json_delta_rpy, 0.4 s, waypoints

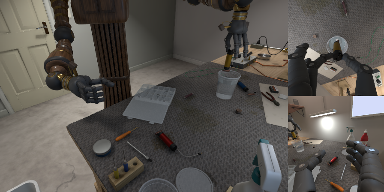R 715 89 249, 39 92 0, 92 -39 0, 56, tips 0 -38 145, 23 35 146, 0 36 146, -23 36 146. L 438 691 281, 0 0 -100, -100 -10 0, 22, tips 0 26 145, 23 -77 145, 0 -14 146, -23 -77 145. Camera 1251 217 543, -85 2 -53, 5 100 -4

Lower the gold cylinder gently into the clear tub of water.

{"right": {"position": {"x": 0.0, "y": -0.2, "z": -0.2}, "grip": 0.45, "thumb": {"thumb_x": 0.0, "thumb_y": -0.4, "thumb_z": 0.2}, "index": {"index_x": 0.0, "index_y": 0.3, "index_z": 0.0}, "middle": {"middle_x": 0.0, "middle_y": -0.2, "middle_z": -0.1}, "ring": {"ring_x": 0.0, "ring_y": 0.3, "ring_z": 0.0}}, "left": {"position": {"x": -11.7, "y": 24.0, "z": 0.7}, "rotation": {"roll": 0.2, "pitch": 0.0, "yaw": 0.0}, "grip": 0.06, "thumb": {"thumb_x": 0.0, "thumb_y": -10.2, "thumb_z": -3.0}, "index": {"index_x": 0.0, "index_y": -0.5, "index_z": -0.8}, "middle": {"middle_x": 0.0, "middle_y": 15.0, "middle_z": -6.0}, "ring": {"ring_x": 0.0, "ring_y": -0.5, "ring_z": -0.4}}}
